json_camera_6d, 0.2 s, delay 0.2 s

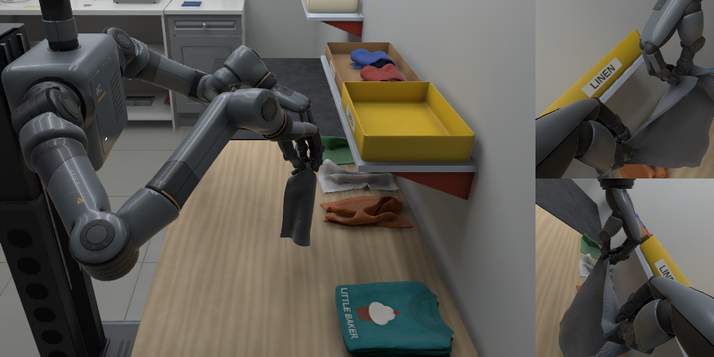R 77 -27 1059, 27 83 49, 58 -55 60, 0, tips 16 43 122, 24 57 125, 6 58 125, -13 50 121. L 76 -101 1195, 23 86 45, -91 3 41, 0, tips 17 -43 122, 24 -56 124, 6 -53 124, -13 -50 121. Base. Camera 782, 0 -86 -51
{"right": {"position": [0.077, -0.027, 1.059], "rotation": [-0.766, -0.126, 0.630, 0.583, -0.549, 0.599], "gripper": 0.000, "thumb": [0.016, 0.043, 0.122], "index": [0.024, 0.057, 0.125], "middle": [0.006, 0.058, 0.125], "ring": [-0.013, 0.050, 0.121]}, "left": {"position": [0.076, -0.101, 1.195], "rotation": [-0.344, 0.505, -0.792, -0.911, 0.026, 0.412], "gripper": 0.000, "thumb": [0.017, -0.043, 0.122], "index": [0.024, -0.056, 0.124], "middle": [0.006, -0.053, 0.124], "ring": [-0.013, -0.050, 0.121]}, "base": [0.000, 0.000, 0.000]}

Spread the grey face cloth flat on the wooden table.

{"right": {"position": [0.090, 0.014, 1.044], "rotation": [-0.816, -0.082, 0.572, 0.516, -0.548, 0.658], "gripper": 0.000, "thumb": [0.022, 0.074, 0.104], "index": [0.022, 0.035, 0.115], "middle": [0.006, 0.045, 0.119], "ring": [-0.013, 0.050, 0.121]}, "left": {"position": [0.089, -0.060, 1.181], "rotation": [-0.335, 0.542, -0.771, -0.909, 0.028, 0.415], "gripper": 0.000, "thumb": [0.022, -0.074, 0.104], "index": [0.022, -0.035, 0.114], "middle": [0.006, -0.044, 0.119], "ring": [-0.013, -0.050, 0.121]}, "base": [0.000, 0.000, 0.000]}
